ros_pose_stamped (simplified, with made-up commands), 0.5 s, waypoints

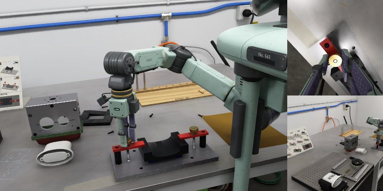R 263 456 102, 0 0 -100, 81 -59 0, 28. Base. Camera -461 563 516, 91 -22 -35, -25 -97 -6
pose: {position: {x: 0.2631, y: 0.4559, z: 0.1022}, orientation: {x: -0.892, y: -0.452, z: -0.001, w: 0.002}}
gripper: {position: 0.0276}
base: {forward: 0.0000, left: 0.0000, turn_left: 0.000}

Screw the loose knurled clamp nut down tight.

pose: {position: {x: 0.2639, y: 0.4551, z: 0.1021}, orientation: {x: -0.996, y: 0.086, z: -0.002, w: 0.002}}
gripper: {position: 0.0181}
base: {forward: 0.0000, left: 0.0002, turn_left: 0.000}
